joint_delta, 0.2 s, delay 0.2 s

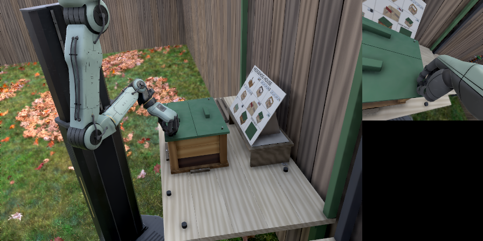R joints -103 -27 130 -38 -98 81, 150 238 212, 1 2 -100, 96 26 1, 0, tips 19 42 147, 31 71 150, 6 47 138, -13 52 67. Torso joints 826. Base. Camera 944 -545 897, -59 64 -49, 77 63 -9

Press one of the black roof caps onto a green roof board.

R510504503506496485500t505540482i494473490m500500503r500500500 T499
